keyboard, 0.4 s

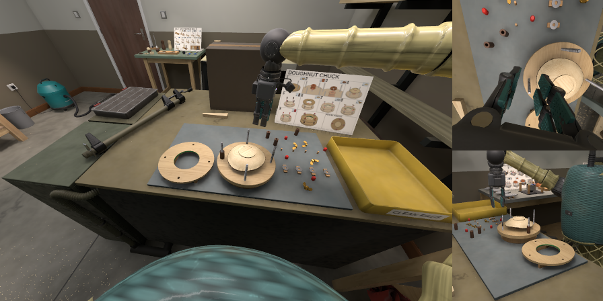R 138 313 513, -1 100 0, -41 0 -91, 35. Camera 517, 0 69 73, 100 0 0

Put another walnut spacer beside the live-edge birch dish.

> d76 f44 w41 e8 z4
